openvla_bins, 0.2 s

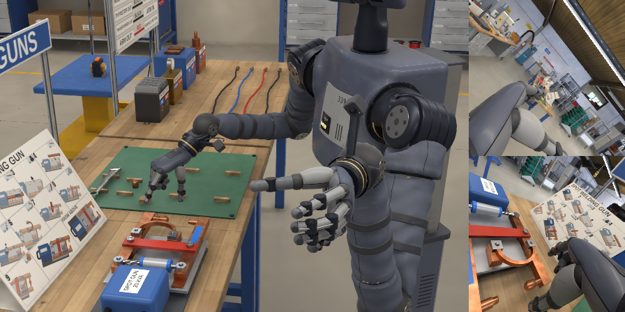R -185 111 1640, -17 96 22, -81 -1 -59, 59, tips 15 -4 125, 15 98 126, 7 43 74, -10 41 66, -21 39 60. L 55 56 782, -92 14 -37, -40 -27 88, 96, tips 15 12 123, 21 -106 124, 4 -106 125, -13 -107 122, -28 -104 102. Base. Camera 872, -1 -91 -41

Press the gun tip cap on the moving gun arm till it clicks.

126 128 128 111 152 120 156 128 128 128 128 128 128 128 128 128 128 128 128 128 128 128 128 128 128 128 128 128 255 128 128 128 128 128 128 128 128 128 128 128 128 128 128 128 128 128 128
